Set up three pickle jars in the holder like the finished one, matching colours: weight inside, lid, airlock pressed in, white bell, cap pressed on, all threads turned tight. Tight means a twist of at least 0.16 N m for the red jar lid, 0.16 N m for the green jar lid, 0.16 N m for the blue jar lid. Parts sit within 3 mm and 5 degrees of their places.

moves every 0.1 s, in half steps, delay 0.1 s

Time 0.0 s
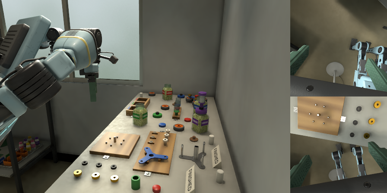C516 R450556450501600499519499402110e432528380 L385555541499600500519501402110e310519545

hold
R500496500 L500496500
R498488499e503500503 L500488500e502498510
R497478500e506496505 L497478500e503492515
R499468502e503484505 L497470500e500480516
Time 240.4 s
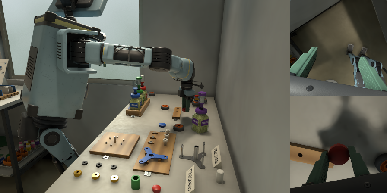C516 R557599548500600500526500403038e517521485 L418561668500600500556500417080e341516669

R433420580500492500500e500454537
R428428586500492500500
R423436589501492502500
R421444592499490502500
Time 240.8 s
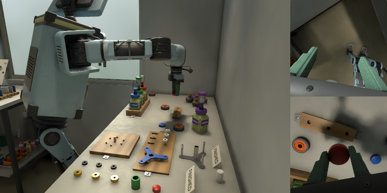C516 R544584563501600500531500405038e517514492 L418561668500600500556500417080e341516669

R422448594500490500500
R422454594500492500500
R420456594500492500500e473474582
R418458595500490500500
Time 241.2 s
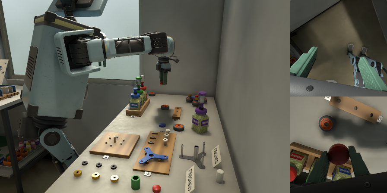C516 R527572583500600500537500407038e514509507 L418561668500600500556500417080e341516669

R419460597502490499500
R419464597502490501500
R423474589500492500500
R431486581500492500500
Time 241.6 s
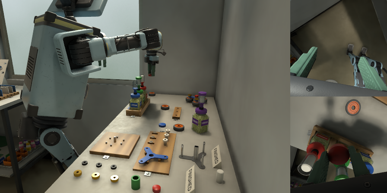C516 R507563606500600500545500411038e502505531 L418561668500600500556500417080e341516669

R450504559500494500500
R470518535502496499500
R488516516
hold
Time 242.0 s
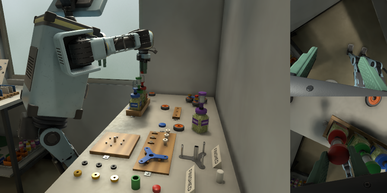C516 R497564618500600500548500412038e495507540 L418561668500600500556500417080e341516669

hold
hold
hold
R497500497
R493502496
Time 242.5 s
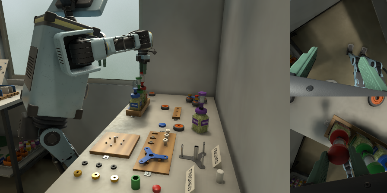C516 R497564618500600500548500412038e495507540 L418561668500600500556500417080e341516669

R493506496
R497508497
R499510498
R500512500
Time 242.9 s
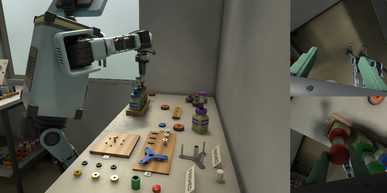C516 R495565617500600500548500412038e496507539 L418561668500600500556500417080e341516669

R500512500
R500514500
R500518500
R500524500
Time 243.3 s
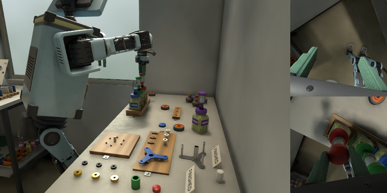C516 R495566617500600501548501412038e496508539 L417561667500600500556500417080e341516669

R500528500
R500530500
R500534500
R501492504500500500500
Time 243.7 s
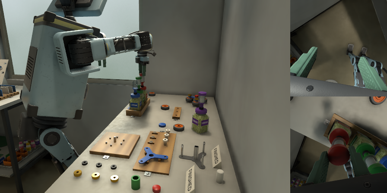C516 R495569617500600501548501412039e496509540 L417561667500600500556500417080e341516669

R501486502 L501500502
hold
R498496499500500500500
hold
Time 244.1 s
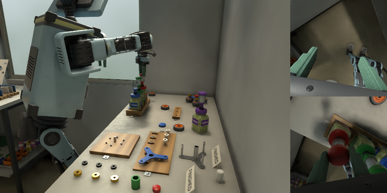C516 R496568617500600501548501412038e496509539 L418561668500600500556500417080e341516669

R500496500
R500496500498500501500
R499492498
R498492499
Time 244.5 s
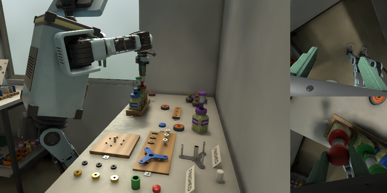C516 R496567617500600500548500412038e496508540 L418561668500600500556500417080e341516669

hold
hold
R500496500
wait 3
R500506500
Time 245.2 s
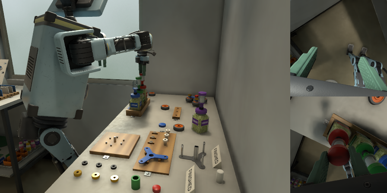C516 R496567617500600500548500412038e496508540 L418561668500600500556500417080e341516669

R498512501500500500514
hold
R499500498
hold
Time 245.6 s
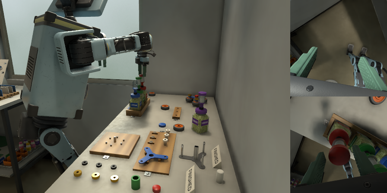C516 R495568617500600500548500412052e496509540 L418561668500600500556500417080e341516669

R501500498
R504478491500502500500
R508454475500504500500
R519448441500512500500
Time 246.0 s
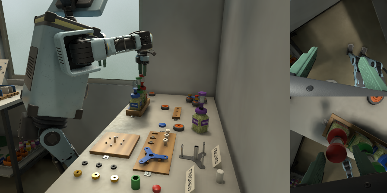C516 R496563615500600500547500412052e498506537 L418561668500600500556500417080e341516669

R531460407498518501492
R539478384499522502500 L501500498
R541494375501524502500
R541506375500526500500e545492376
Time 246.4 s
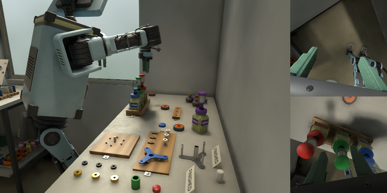C516 R504558592500600501533501405044e510501514 L418561668500600500556500417080e341516669

R539514375498526501500e533494379
R539518375499524502500
R539524375499524502500
R539522377498524501500
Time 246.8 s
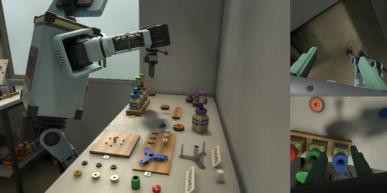C516 R513561565500600501514501401044e516502487 L418561668500600500556500417080e341516669

R539526377498524501500
R538528380498524501500e486514388
R538530382498524501500
R538530380500524500500
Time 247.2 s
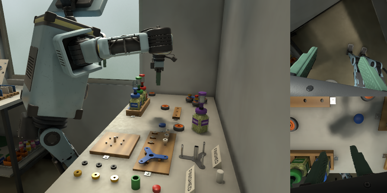C516 R521567538500600500496500400044e513506461 L418561668500600500556500417080e341516669

R538534380500524500500
R538532382498524501500
R538534382498524501500
R538534382498524501500
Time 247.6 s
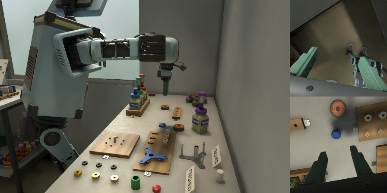C516 R530575512499600500478500403044e504512439 L418561668500600500556500417080e341516669

R538534382499522498500
R540532381499522498500
R538532382500524500500
R538534382498524501500
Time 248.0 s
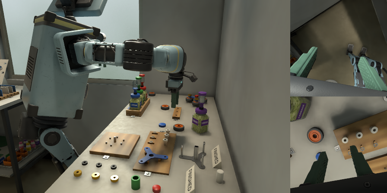C516 R538582486500600501461501408044e492517424 L418561668500600500556500417080e341516669

R540534379498524501500
R540534381499524498500
R538534382499524498500
R538534382498522501500
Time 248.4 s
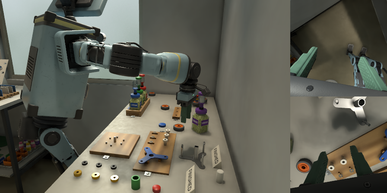C516 R547590460500600501445500417044e484518418 L418561668500600500556500417080e341516669

R540534379498524501500
R538534382499524498500
R538532380499524498500
R535530387498522499500
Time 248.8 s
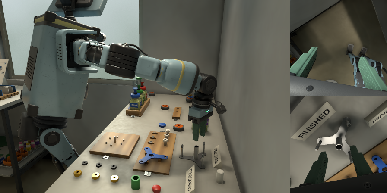C516 R555597434499600501431500428044e483519417 L418561668500600500556500417080e341516669

R534528397498520499500
R528522422499516498500
R519516447499510498500
R509508473
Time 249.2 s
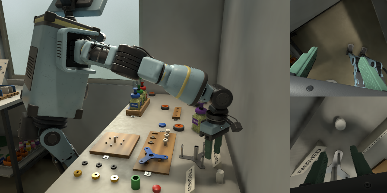C516 R561602416500600501423500437044e488520421 L418561668500600500556500417080e341516669

R504502491498502501500
hold
R501500502
R502502499
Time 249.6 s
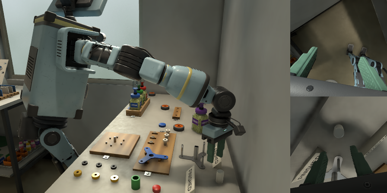C516 R561602415500600500422500437044e489521422 L418561668500600500556500417080e341516669

R508508485
R513518472
R514526467
R513532472499500498500
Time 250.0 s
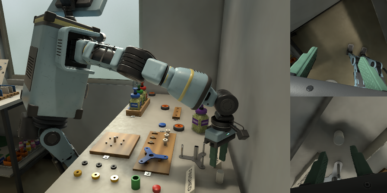C516 R564606410499600500422500437044e494524427 L418561668500600500556500417080e341516669

R508532483
R502526493
R500514500
R500504500
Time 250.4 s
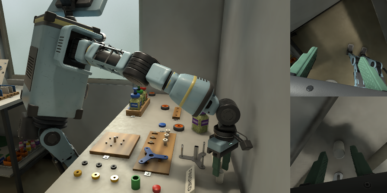C516 R565612408500600500422500437044e496527430 L418561668500600500556500417080e341516669

hold
R500500500500500500473
hold
hold
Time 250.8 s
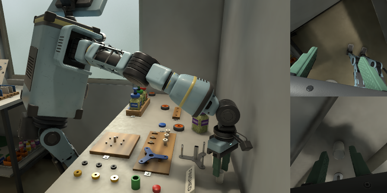C516 R565612408500600500422500437026e497527430 L418561668500600500556500417080e341516669

hold
hold
hold
R500500500500500500495
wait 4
R499474502
R496444507500498500500
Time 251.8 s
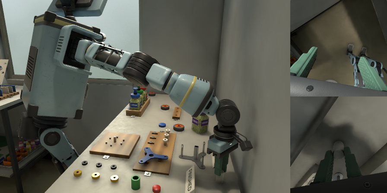C516 R565610408500600500422500437022e496526429 L418561668500600500556500417080e341516669

R489418522501496502500
R482408540501494502500
R471418562500490500500
R460436581502486501500
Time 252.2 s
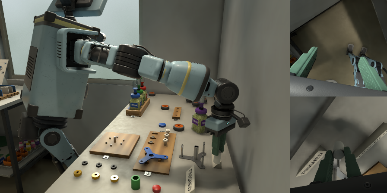C516 R561591416500600499425500433022e485519418 L418561668500600500556500417080e341516669

R453452596502484501500
R448464607501482502500
R446470612501482502500
R444472613502482501500e487504489
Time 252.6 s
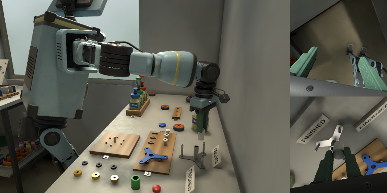C516 R550582438501600499434500425022e477517413 L418561668500600500556500417080e341516669

R444470615503480503500e495504497
R444470615503480503500e507502504
R445470617501480502500
R444472613501482502500
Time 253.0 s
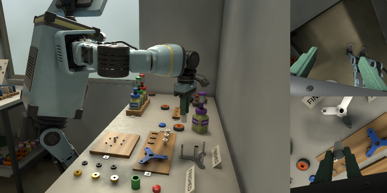C516 R538575462501600499446500416022e478517413 L418561668500600500556500417080e341516669

R446470612501482504500
R446472612501480504500
R444472613501480502500
R444470613501482502500
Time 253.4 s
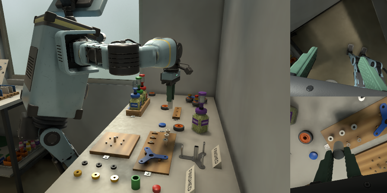C516 R526568486501600499459500409022e487516420 L418561668500600500556500417080e341516669

R446470612501482502500e564486559
R446472612501480502500e564478568
R447470610502480501500
R445472610502482501500
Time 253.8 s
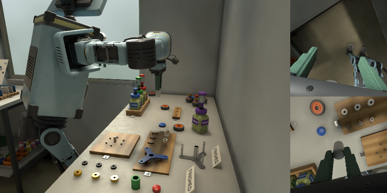C516 R514561511500600500472500404022e501513435 L418561668500600500556500417080e341515669

R446474612501482502500
R446474612500482500500e555476611
R445476610500480500500e546472614
R445478610500480500500e535474621
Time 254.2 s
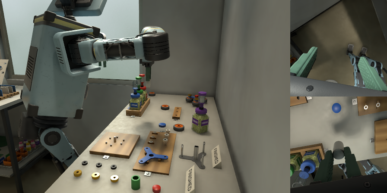C516 R502556535500600499486499401022e513508459 L418561668500600500556500417080e341516669

R448478612502482501500e523478624
R446484614502482501500e514480627
R448494607500482500500
R453500596500484500500
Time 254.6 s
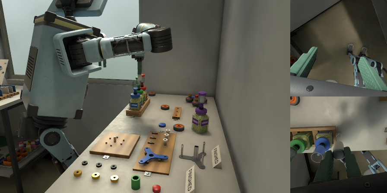C516 R490553559500600499500499400022e516504487 L418561668500600500556500417080e341516669

R464512572502488499500
R479524543502492499500
R491520521
R498508507
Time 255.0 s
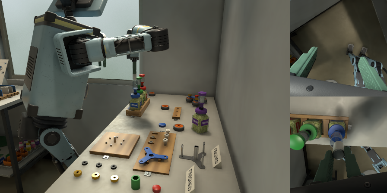C516 R485556571500600500506500400022e515505500 L418561668500600500556500417080e341516669

hold
R499500498500498500500
hold
R500502500500500500500
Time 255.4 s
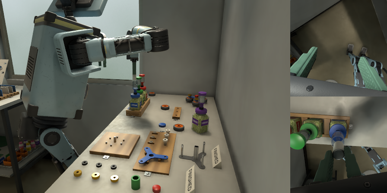C516 R484556571500600500507500400022e515505500 L418561668500600500556500417080e341516669

R502508501499500498500
R506514500501500496500
R506520500
R504524501
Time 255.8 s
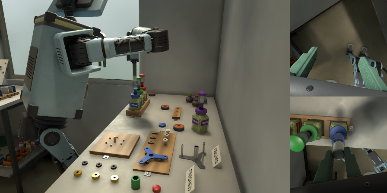C516 R485558571502600500507500400022e515506500 L418561668500600500556500417080e341516669

R500526500
R500526500
R500526500
R500524500499500498510
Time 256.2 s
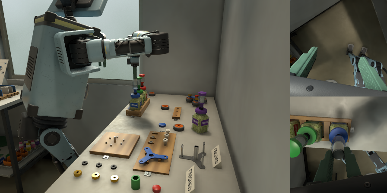C516 R486565571502600500507500400022e515510500 L418561668500600500556500417080e341516669

R500516500499500498509
hold
hold
hold
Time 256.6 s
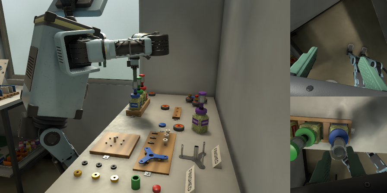C516 R486567571503600500507500400031e515511500 L418561668500600500556500417080e341516669

hold
R501476496e498480494
R506454490500498500500
R516456477500494500500
R528480457501492502527
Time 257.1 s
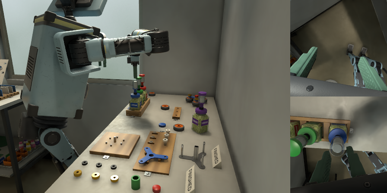C516 R487560568503600500509500400031e516506497 L418561668500600500556500417080e341516669

R543510438501488502500
R552542424499486502500
R553566421499484502500
R552576424501484502500
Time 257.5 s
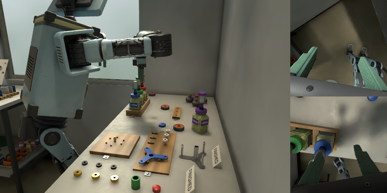C516 R498567553501600500519500402058e517512478 L418561668500600500556500417080e341516669

R548580425501484502500e489534414
R548582425500486500500e485530421
R548584427500486500500e481530431
R547584429500486500500
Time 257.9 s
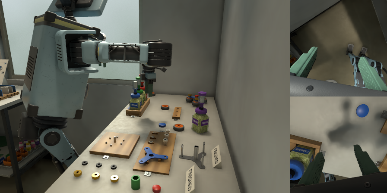C516 R508585537500600500530500405058e514520460 L418561668500600500556500417080e341516669

R546578432500486500500
R543572437500486500500
R532556452500490500500
R522538467499494498500
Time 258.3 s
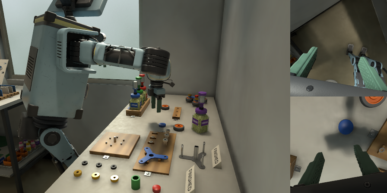C516 R517601524499600500539500408058e509525450 L418561668500600500556500417080e341516669

R510518485
R503504495
hold
hold
R513524503
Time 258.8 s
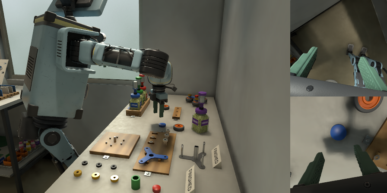C516 R519603522500600500540500409058e508525448 L418561668500600500556500417080e341516669

R524548506
R526558505
R524558504
R515550502
